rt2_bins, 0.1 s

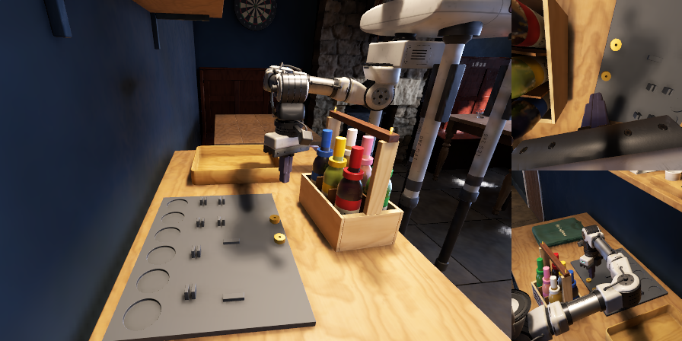R 660 305 140, 1 -1 -100, 92 38 0, 0. Base. Camera 843 896 427, -16 -90 -40, -99 17 2

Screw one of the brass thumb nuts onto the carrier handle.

0 131 131 115 128 128 128 162 128 128 128
